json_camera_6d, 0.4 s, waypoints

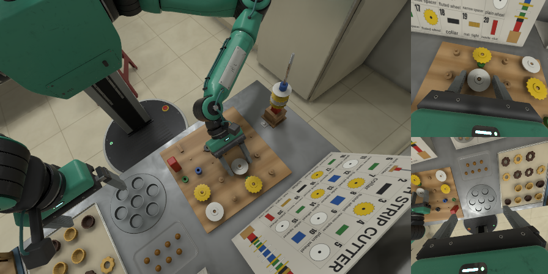R -221 131 427, 12 43 90, -81 56 -16, 110. L 108 91 683, 49 83 28, -83 54 -14, 63. Camera 1457, -13 -43 -90
{"right": {"position": [-0.221, 0.131, 0.427], "rotation": [0.571, 0.707, -0.417, -0.811, 0.563, -0.156], "gripper": 0.110}, "left": {"position": [0.108, 0.091, 0.683], "rotation": [0.269, 0.165, -0.949, -0.830, 0.540, -0.141], "gripper": 0.063}}

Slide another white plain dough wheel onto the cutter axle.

{"right": {"position": [-0.221, 0.131, 0.427], "rotation": [0.571, 0.708, -0.416, -0.812, 0.563, -0.156], "gripper": 0.110}, "left": {"position": [0.108, 0.091, 0.683], "rotation": [0.271, 0.166, -0.948, -0.830, 0.539, -0.143], "gripper": 0.042}}
